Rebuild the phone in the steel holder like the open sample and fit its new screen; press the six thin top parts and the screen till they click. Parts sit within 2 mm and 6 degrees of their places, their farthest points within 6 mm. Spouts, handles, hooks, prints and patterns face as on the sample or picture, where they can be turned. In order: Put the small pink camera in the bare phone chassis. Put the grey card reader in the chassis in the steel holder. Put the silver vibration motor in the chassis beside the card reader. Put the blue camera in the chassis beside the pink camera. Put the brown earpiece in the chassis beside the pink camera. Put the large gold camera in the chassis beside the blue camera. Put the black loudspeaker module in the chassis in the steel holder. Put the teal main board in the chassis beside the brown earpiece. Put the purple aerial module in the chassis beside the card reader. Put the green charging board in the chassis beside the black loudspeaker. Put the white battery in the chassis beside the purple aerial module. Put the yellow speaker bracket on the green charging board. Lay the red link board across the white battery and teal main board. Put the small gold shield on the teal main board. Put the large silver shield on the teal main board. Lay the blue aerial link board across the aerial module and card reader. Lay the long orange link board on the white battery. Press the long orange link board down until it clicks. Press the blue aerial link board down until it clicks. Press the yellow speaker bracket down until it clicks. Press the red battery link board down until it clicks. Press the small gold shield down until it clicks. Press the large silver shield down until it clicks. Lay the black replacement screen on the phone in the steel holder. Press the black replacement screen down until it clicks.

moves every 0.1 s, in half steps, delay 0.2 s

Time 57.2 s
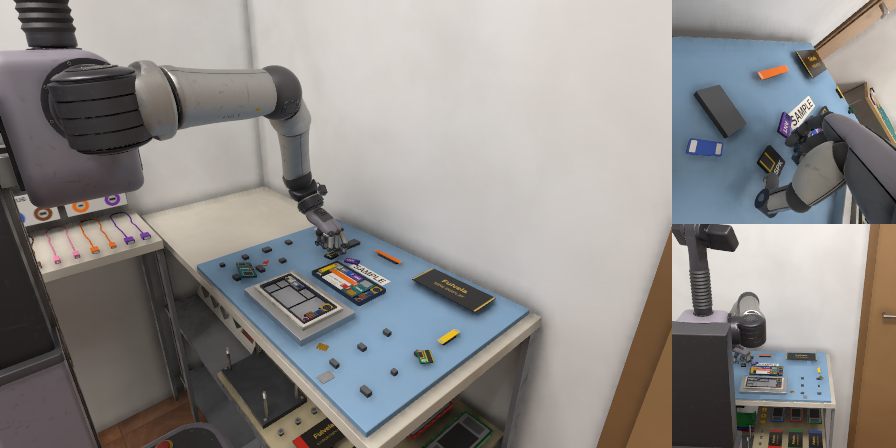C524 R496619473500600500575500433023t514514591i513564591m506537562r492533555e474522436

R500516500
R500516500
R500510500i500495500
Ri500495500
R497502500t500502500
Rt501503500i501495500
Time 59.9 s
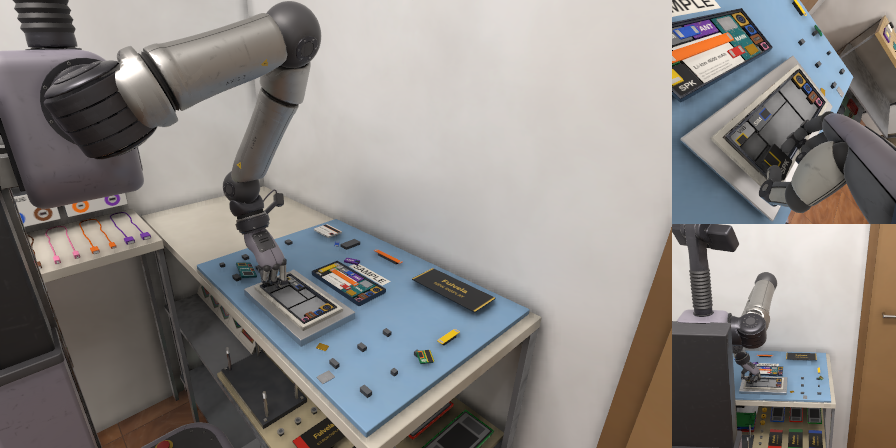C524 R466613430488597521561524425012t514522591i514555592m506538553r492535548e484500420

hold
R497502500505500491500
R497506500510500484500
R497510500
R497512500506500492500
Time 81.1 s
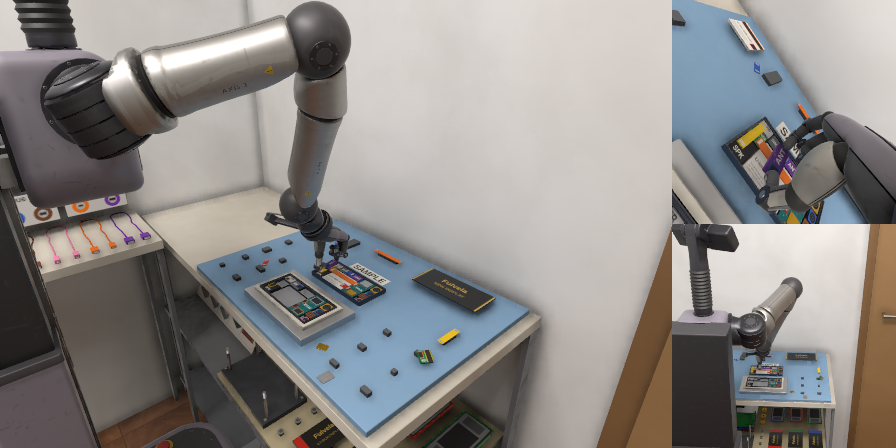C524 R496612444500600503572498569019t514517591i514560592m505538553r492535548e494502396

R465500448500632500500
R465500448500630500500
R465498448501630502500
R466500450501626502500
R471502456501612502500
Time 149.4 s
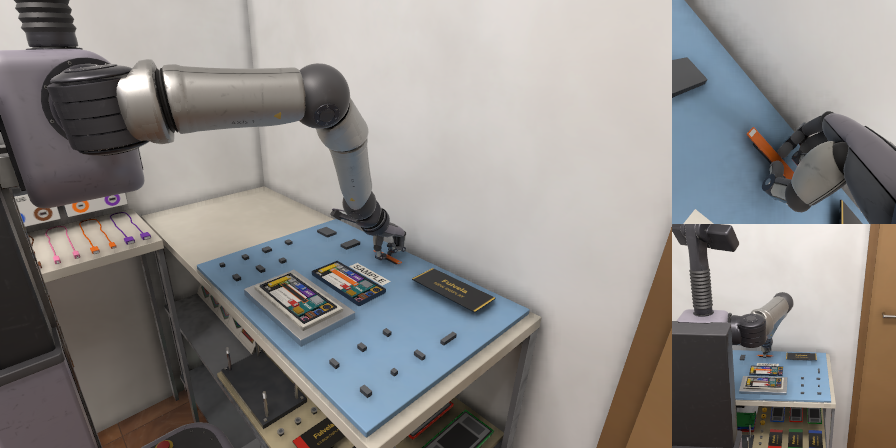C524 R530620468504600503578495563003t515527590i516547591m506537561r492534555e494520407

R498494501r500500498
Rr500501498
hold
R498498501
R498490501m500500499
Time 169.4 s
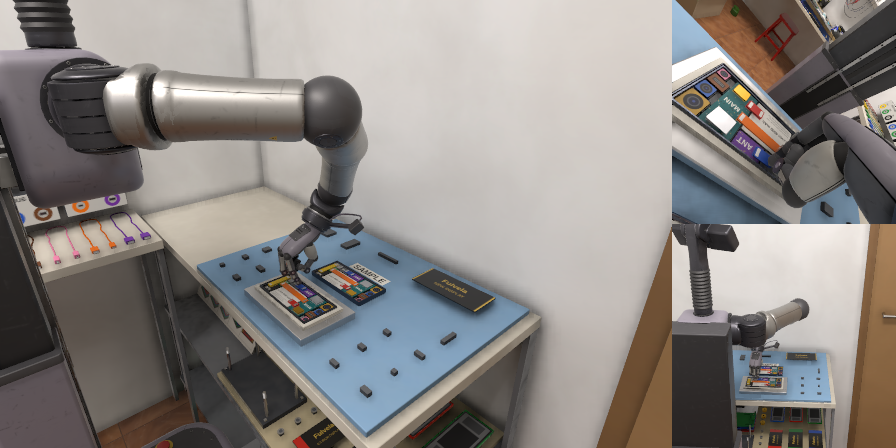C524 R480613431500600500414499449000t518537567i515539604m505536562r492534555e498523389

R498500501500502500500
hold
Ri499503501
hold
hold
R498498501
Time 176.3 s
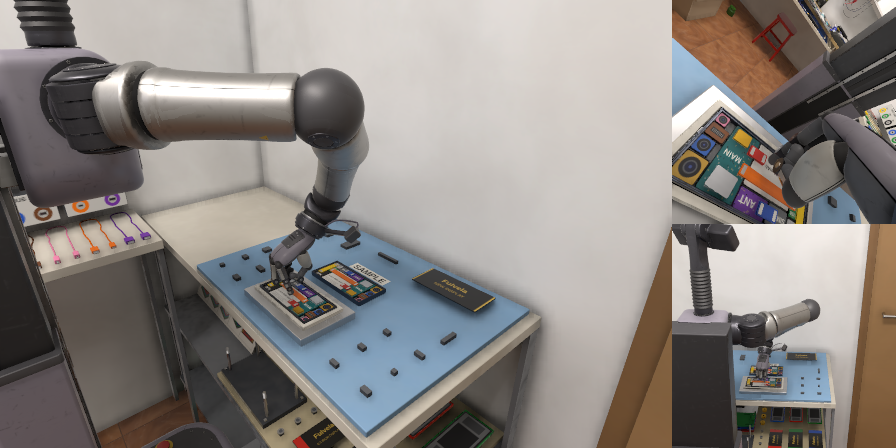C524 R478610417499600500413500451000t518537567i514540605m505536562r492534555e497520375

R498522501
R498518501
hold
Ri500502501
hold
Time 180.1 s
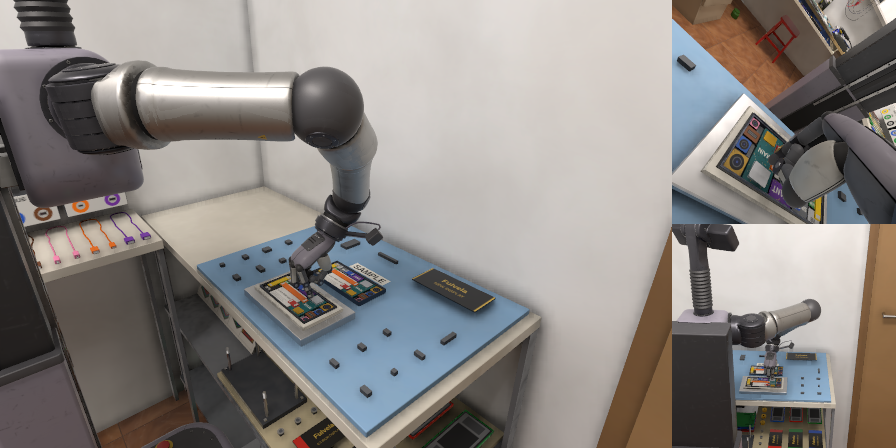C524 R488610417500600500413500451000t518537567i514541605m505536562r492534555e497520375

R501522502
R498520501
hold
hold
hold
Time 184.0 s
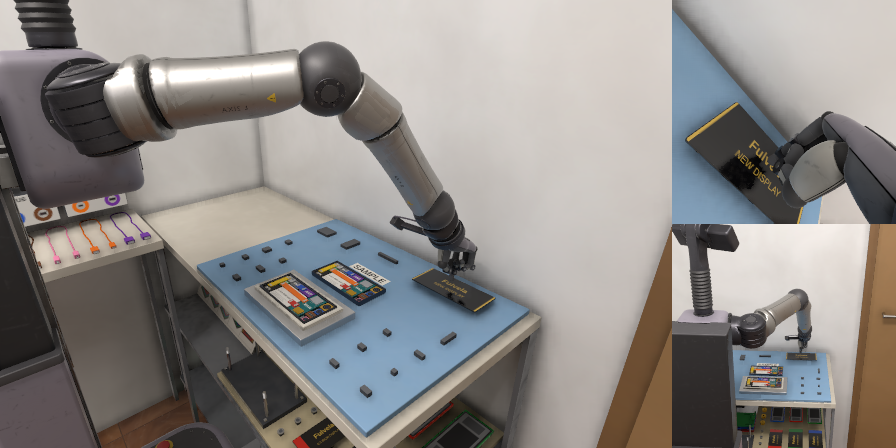C524 R558612431500600500578500563000t518537568i514540605m505536562r492534555e497513390

Rt496455522i505534498m500547532
Rt498467507i505525496m501542516
Rt499482499m501526503
Rt499493498
Ri501503499
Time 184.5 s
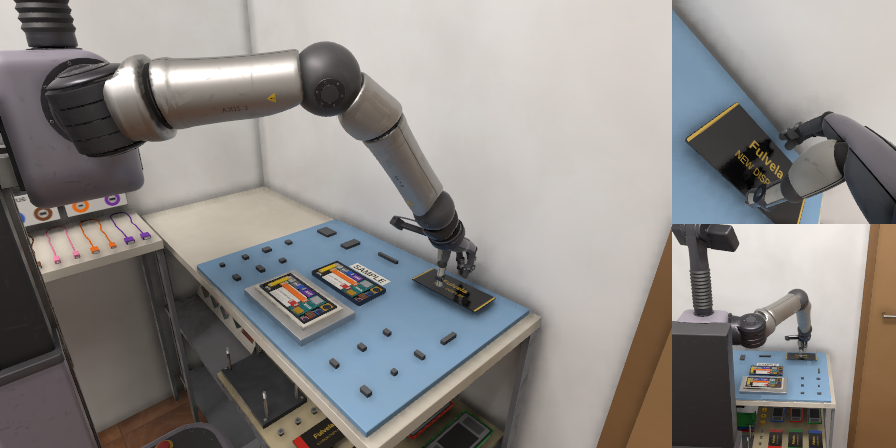C524 R558612431500600500578500563071t513496605i518581607m504579606r492534555e497513390

hold
R497500500
R498502501
R500506500
R500510500
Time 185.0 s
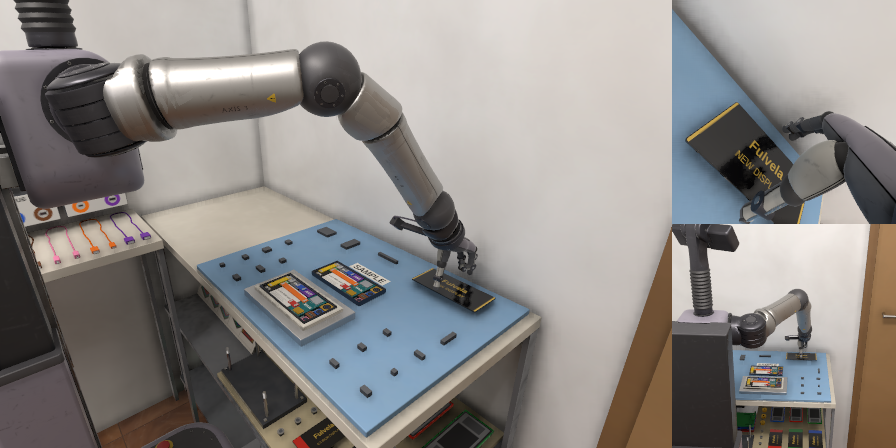C524 R558612431500600500578500563080t512489603i520589604m505590605r492534555e497513390

R500514500
R497516500
R497514500
R497510500
R497506500
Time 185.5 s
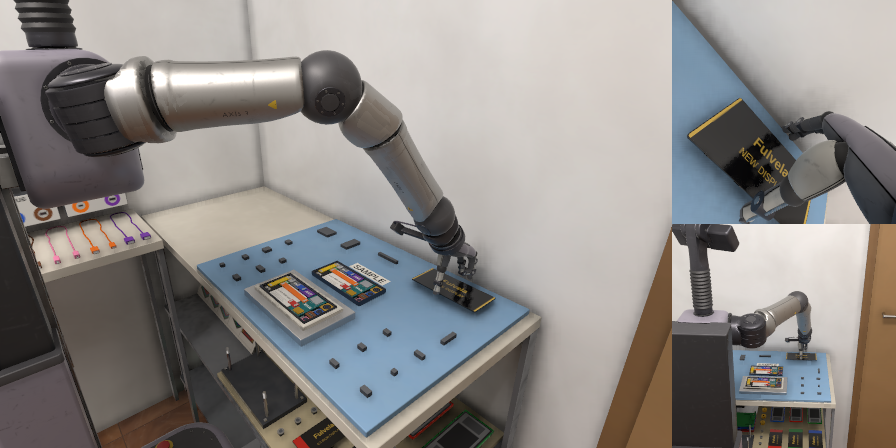C524 R558615431500600500578500563080t512489603i520589604m505590605r492534555e497516391

hold
hold
hold
Rt500510501i500495501m500495500
hold
Ri500494501m500495500
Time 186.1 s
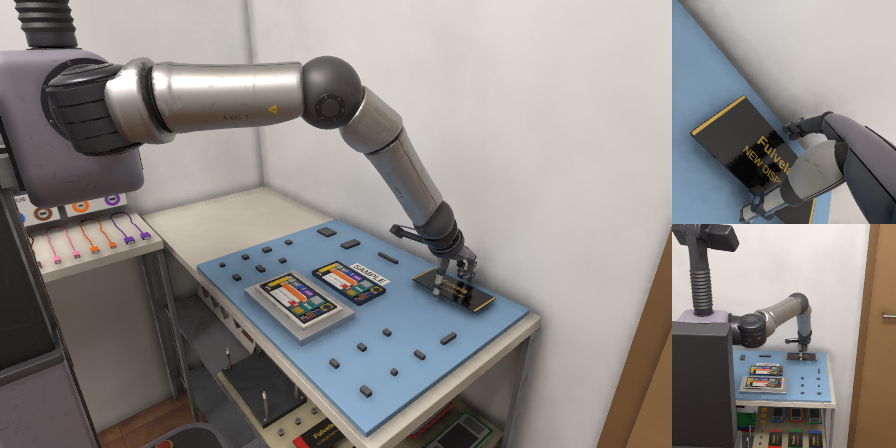C524 R558616431500600500578500563080t512489603i520589604m505590605r492534555e497517390

Rt500506500i500495500m500495500
Rt500507500i500496500m500495500
Rt500507500i500496500m500495500
Rt500501500i500501500m501495500
Rm501495500
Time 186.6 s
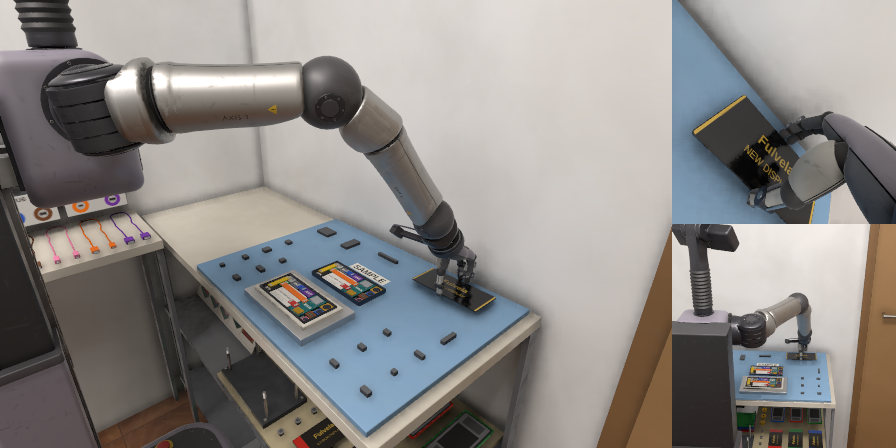C524 R558616431500600500578500563066t512502604i520581605m505581605r492534555e497517390

Rt500506500i500498500m500499500
Rt501511500i500495500m500497500r500500499
Rr500500498
Rt501509500i500496500r500500497
Rt500509500i500496500m500496500
Rt500510500r500500498
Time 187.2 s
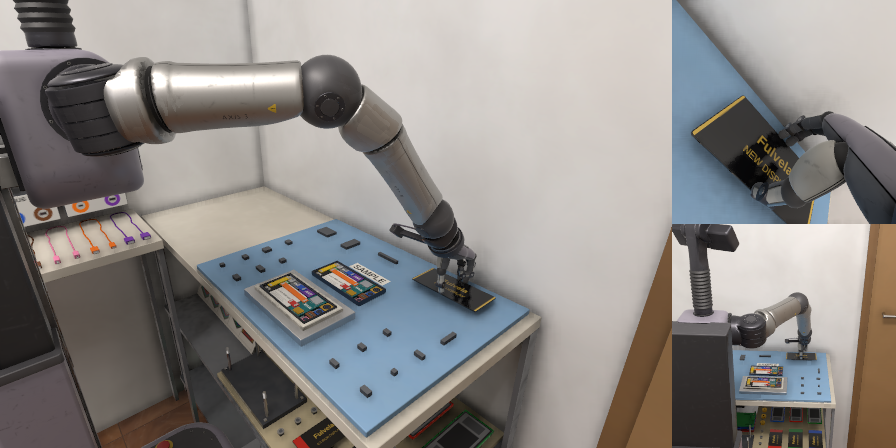C524 R558616431500600500578500563058t513507604i520578605m505578605r492534554e497517390

Rt500511500i500496501m500495500r500500498
Rt501511499i500497501m500495500
Rt501512499i500496501m500494500r500501498
Rt501513499
R500500500t501514499i500495500m500493500r500501498
R500486500t501515498m500492500
R498470501t501517498i499494500r499501498
R490460500
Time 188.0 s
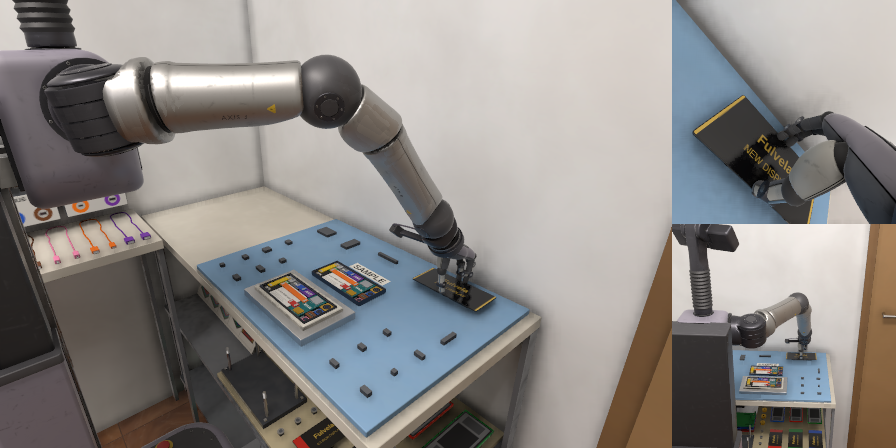C524 R558615431500600500578500563055t512509605i520575606m506578605r492535550e497517390

R473460499
R440472490
R403482487
R368488482e488504357
R345488483e478518357
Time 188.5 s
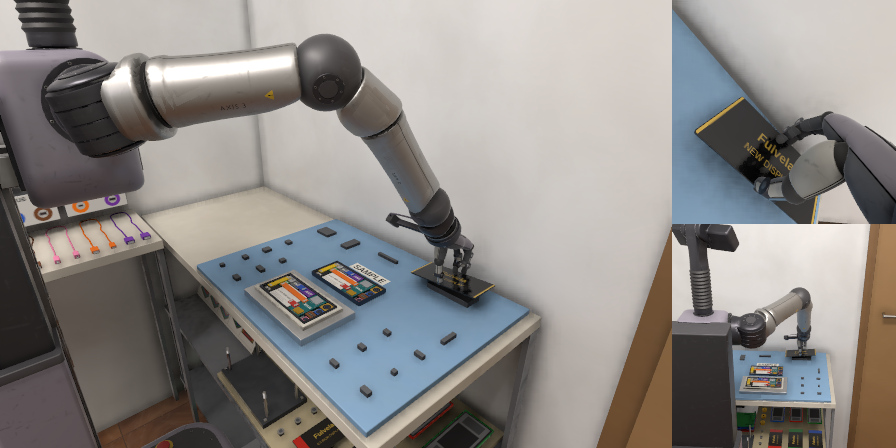C524 R555610431500600500578500563050t513513605i519570606m506581606r491536548e497511386

R334490485e471528371
R327492485e469530393
R325494484e469532416
R324496482e472532432
R326496481e478532451
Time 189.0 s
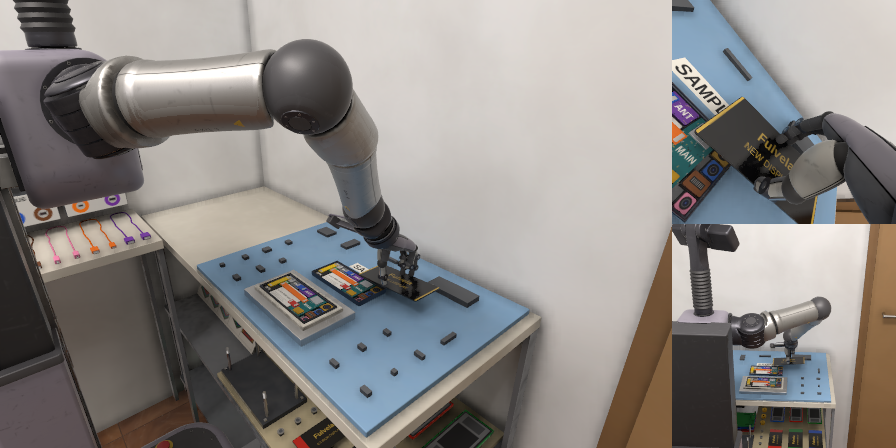C524 R524609427500600500578500563050t513513605i519570606m506581606r491536548e493514358

R330498480e487530472
R351500483e499524496
R379504486e503522510
R418506492e507518515
R453508497
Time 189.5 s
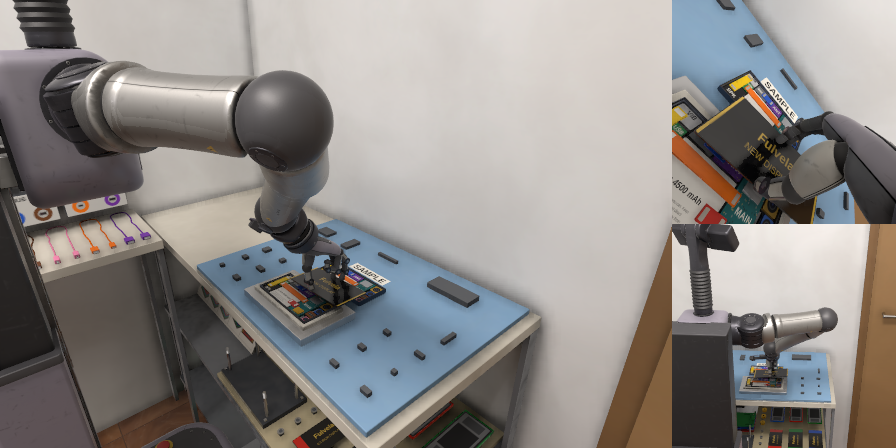C524 R490608423501600500578499563050t513513605i519570606m506581606r491536548e489520349

R479506499
hold
hold
hold
R495502497507500505500
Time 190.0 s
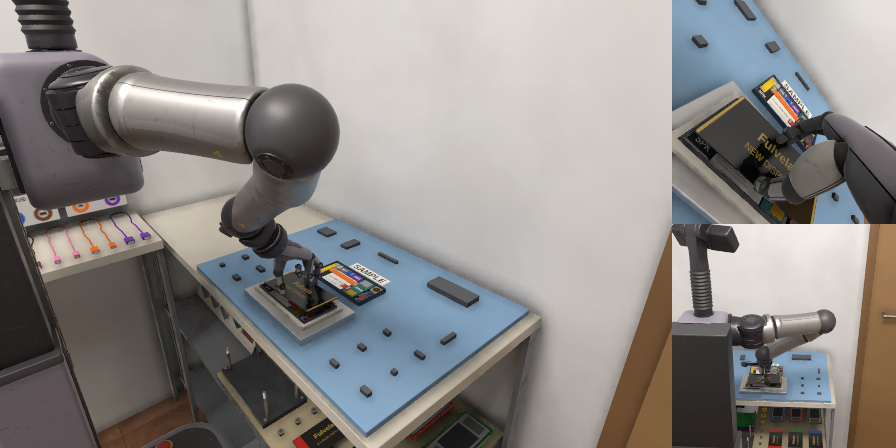C524 R479610422500600500578500563050t513513605i519570606m506581606r491536548e490522352

R491504492512502508500
R492506491
R495506494
R497506500
R498504501
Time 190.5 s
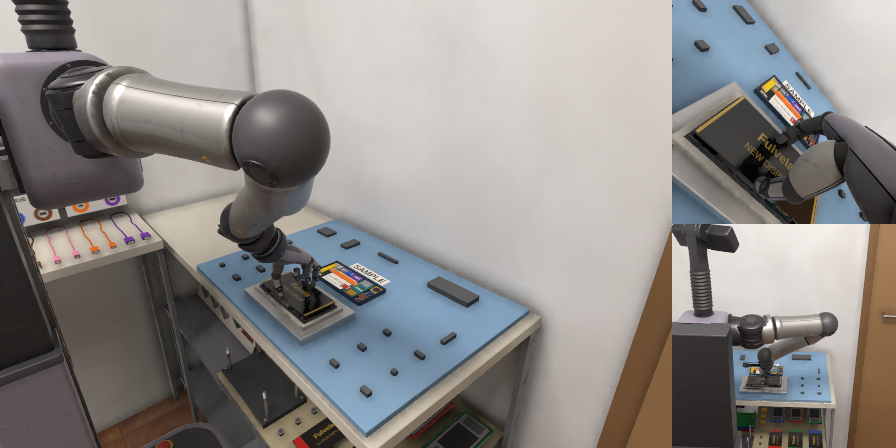C524 R478610420497600505578499562050t513513605i519570606m506581606r491536548e488523348

hold
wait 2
R498500501
Rt501511498i500501500
R500502503t500500501i501506500m500494499r501499503
Rt500488501i501511500m500499500r501498506
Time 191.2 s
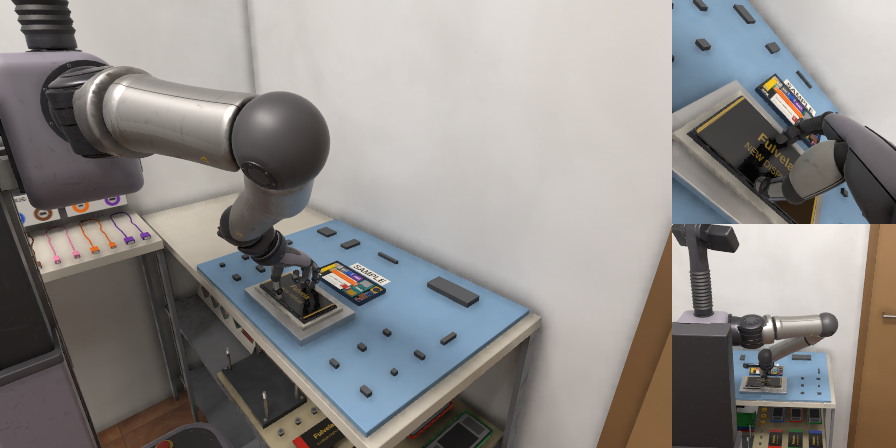C524 R478611420497600506578499562050t513513605i519570606m506581606r491536548e488524348

R498502501t500484500i501511500m500501500r500499506
R498500501t500484499i500507499m500503500r500499505
R498496501i500503499
R501494502t500497499
R503492503
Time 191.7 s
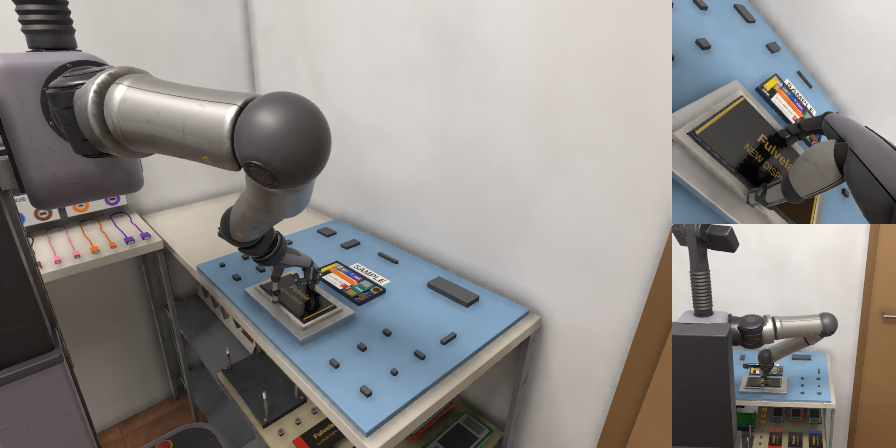C524 R478612421497600506578499562069t513499605i520581606m506581606r492534554e488524348

R509494508
R517494517497500497500
R530496527495498497500
R541498536493498495500
R542500538492498496500
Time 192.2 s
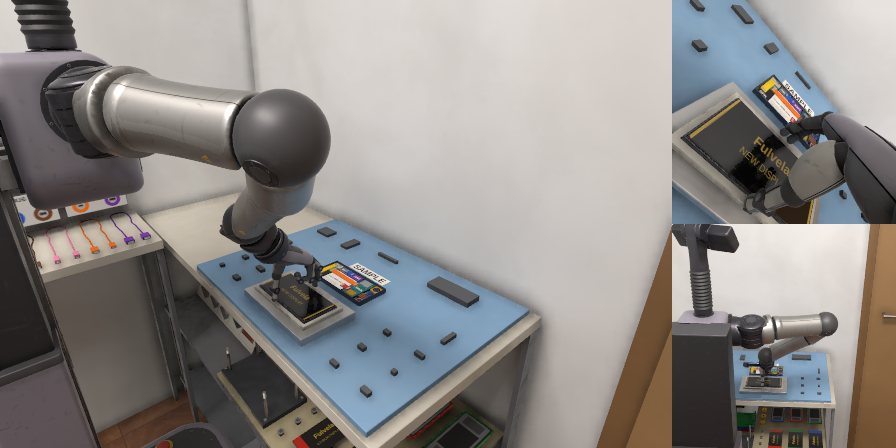C524 R479611421497600506578499562073t513496604i520582605m506583605r492534555e488523348

R537498532493500495500
R525498524
hold
hold
hold
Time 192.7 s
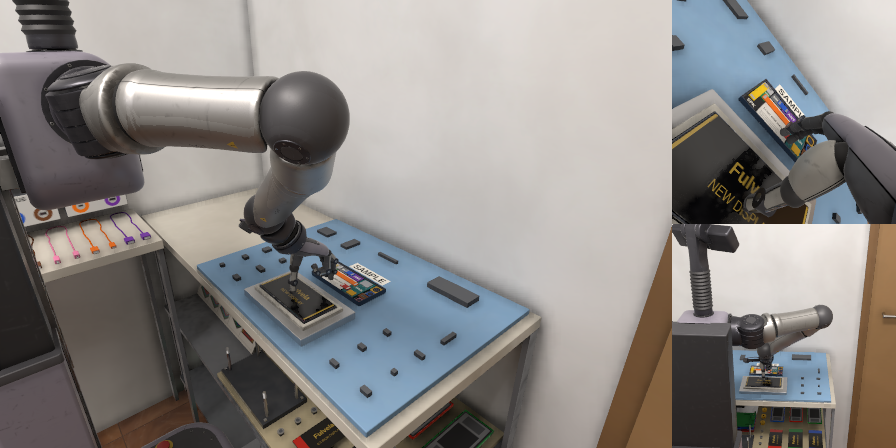C524 R487610428500600501578500563074t513496604i520582605m506583605r492534555e493520358

hold
R501504502
R501508502
R501514502e503512503
R498518501
R498520501
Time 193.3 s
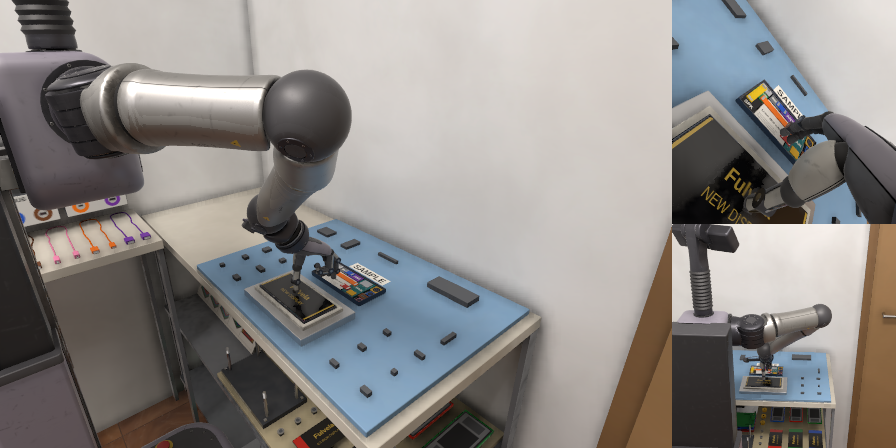C524 R488611428500600501578500563074t513496604i520582605m506583605r492534555e493520359

R497522500
R497522497
Rt502503501
hold
R498518494500500497500t503504502
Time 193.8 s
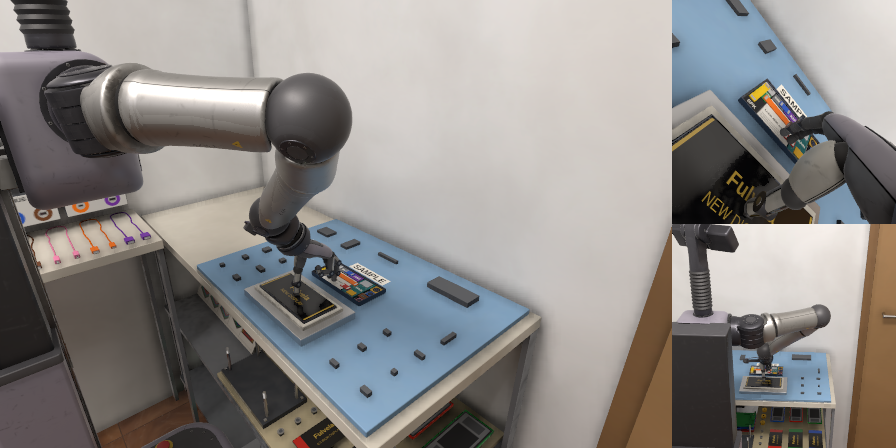C524 R488613429499600500578501563076t511494604i520582605m506583605r492534555e494521360

Rt504504502
Rt504505502
Rt504505501
R495500494t504498500i500507499m500507500
R495470494t505497499
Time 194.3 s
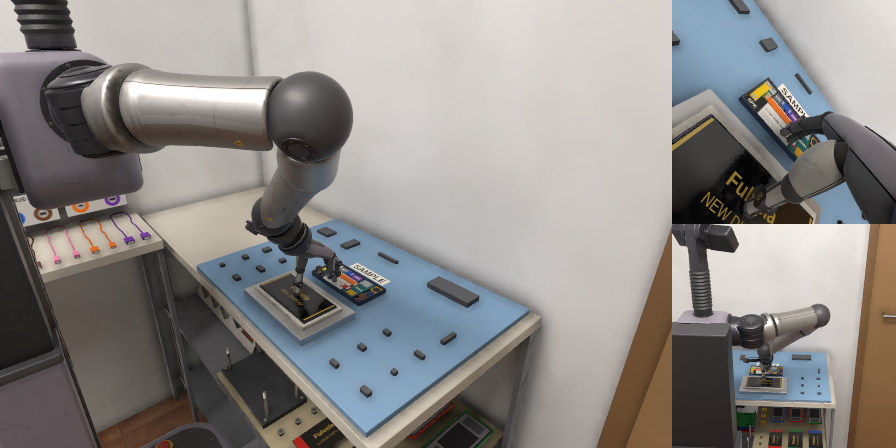C524 R489613429498600499577502563076t511494604i520582605m506583605r492534555e494520361

R496442498t504495499
R497422505t501495499
R493422516t498497499e488474476
R488432533
R484446550t498500500
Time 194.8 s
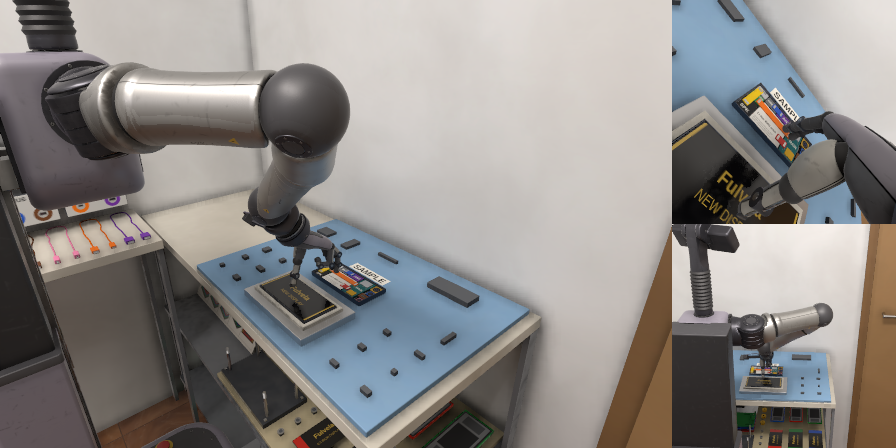C524 R488606428499600500578501563080t515490604i520589604m506589605r492534555e492517356

R480458563
R480470561
R483480545
R489488527
hold
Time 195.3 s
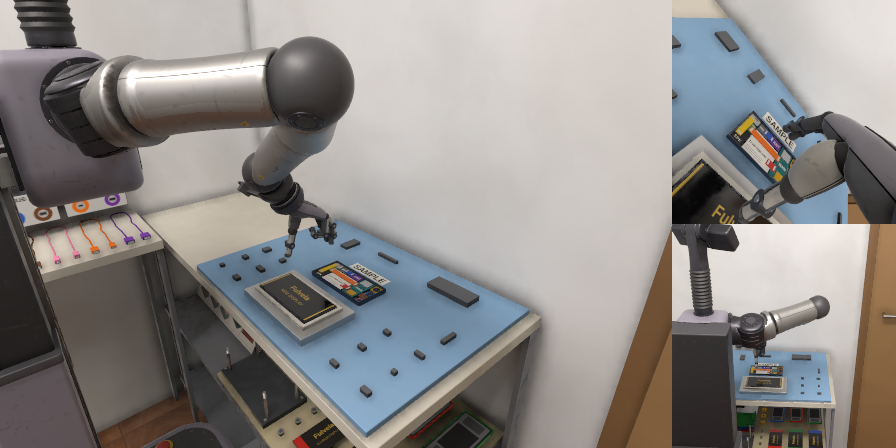C524 R485595438500600500578500563080t513489603i520589604m506590605r492534555e494512364

hold
hold
hold
hold
hold
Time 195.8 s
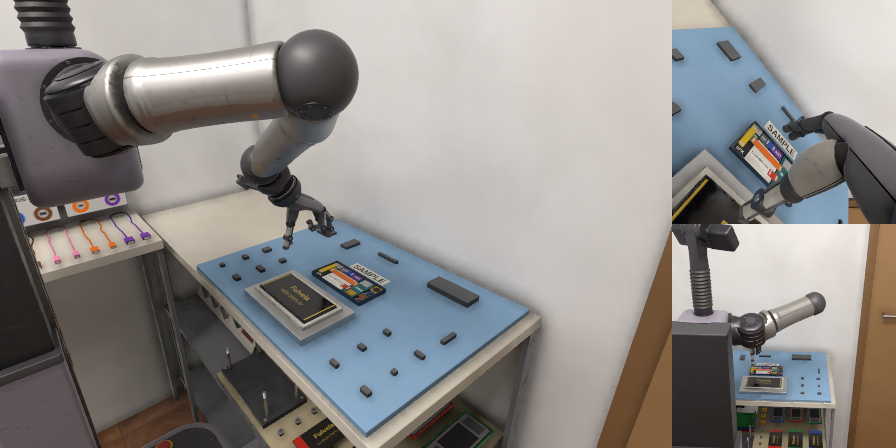C524 R484594441500600500578500563080t513490603i520589604m506590605r492534555e495511368

hold
hold
hold
hold
hold
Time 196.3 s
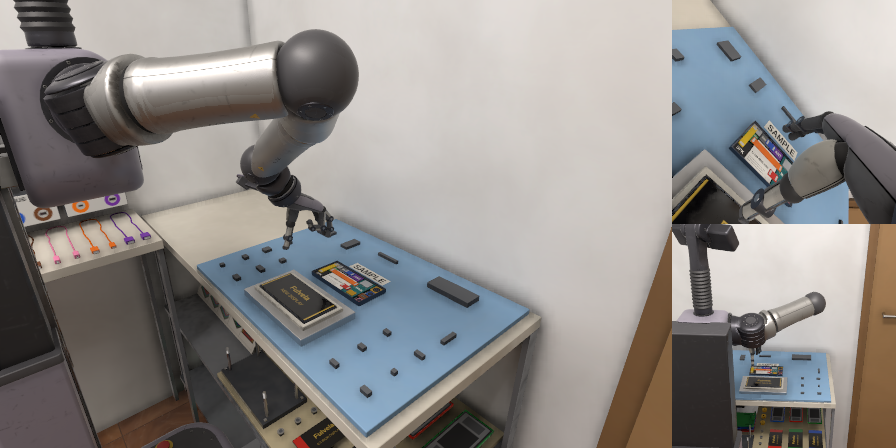C524 R484594441500600500578500563080t513490603i520589604m506590605r492534555e495511368

done
